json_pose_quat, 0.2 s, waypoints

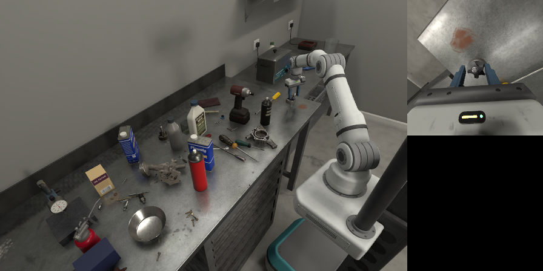R 611 -411 60, -6 -4 -100, 37 93 -6, 45. Base. Camera -107 782 853, 65 -41 -64, -60 -79 -10
{"arm": {"position": [0.611, -0.411, 0.060], "rotation": [0.027, -0.188, -0.981, 0.027], "gripper": 0.045}, "base": [0.000, 0.000, 0.000]}

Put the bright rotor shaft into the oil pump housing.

{"arm": {"position": [0.612, -0.411, 0.060], "gripper": 0.005}}
